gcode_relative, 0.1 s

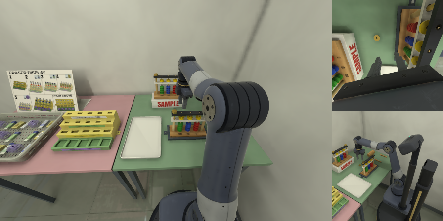R 536 40 147, 0 0 -100, -95 -30 0, 40. Base. Camera 26 151 539, 76 -3 -65, -3 -100 0

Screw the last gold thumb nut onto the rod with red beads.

G91 G1 X4.0 Y-2.5 Z-6.8 A0.0 B-0.2 C4.2 S39.6
